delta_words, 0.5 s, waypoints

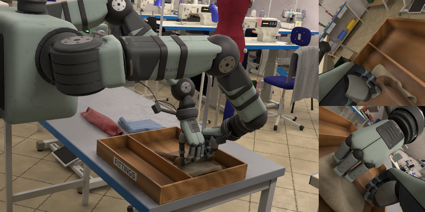R 187 493 1136, -10 98 16, -59 -19 78, 6, tips 13 31 104, 17 50 105, 3 50 105, -10 49 102. L 120 491 1088, -13 98 15, -57 -20 79, 8, tips 13 -29 105, 18 -50 105, 3 -50 105, -11 -50 102. Base. Camera 1354, 3 30 95, 100 -9 0

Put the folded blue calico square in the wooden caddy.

R right 2 up 18 near 5 tipnear 7 tipright 5 open 13t499492500i500506500m500506500r500508500 L right 4 up 17 near 4 tipnear 7 tipright 5 open 8t500506500i500495500m500496500r500495500 B500500500
